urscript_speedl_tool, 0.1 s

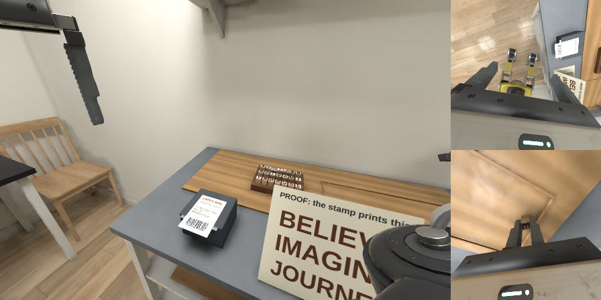R 657 356 336, 0 100 0, 96 0 29, 17. L -191 39 141, 0 100 0, 78 0 62, 110. Base. Camera 396, 0 43 90, 100 0 0

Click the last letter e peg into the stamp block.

speedl(in_tool([0.000, 0.000, 0.000, 0.00, 0.00, 0.00]), a=5) # right
rq_move(234) # right
speedl(in_tool([0.000, 0.000, 0.000, 0.00, 0.00, 0.00]), a=5) # left
rq_move(0) # left
set_base([0.000, 0.000, 0.00])
